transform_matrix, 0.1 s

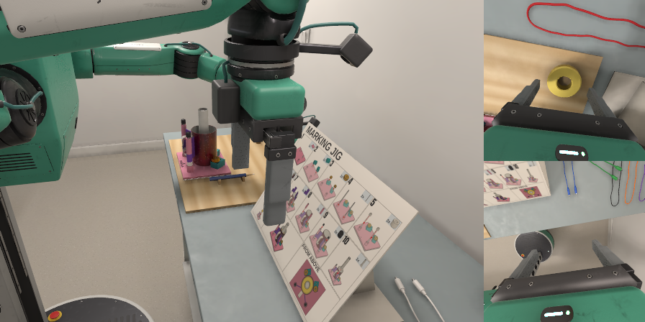R 425 -549 384, 0 0 -100, 0 -100 0, 110. L 729 37 65, 0 0 -100, -1 -100 0, 97. Base. Camera 313 -871 579, 26 86 -44, 96 -28 2
right matrix: 1.000 0.000 -0.002 0.425 0.000 -1.000 0.002 -0.549 -0.002 -0.002 -1.000 0.384; gripper: 0.110
left matrix: 1.000 -0.007 0.001 0.729 -0.007 -1.000 0.000 0.037 0.001 0.000 -1.000 0.065; gripper: 0.097
base: 0.000 0.000 0.000

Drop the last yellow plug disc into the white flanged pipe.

right matrix: 1.000 0.000 -0.001 0.424 0.000 -1.000 0.001 -0.549 -0.001 -0.001 -1.000 0.384
left matrix: 1.000 -0.007 0.002 0.729 -0.007 -1.000 0.000 0.037 0.002 0.000 -1.000 0.058
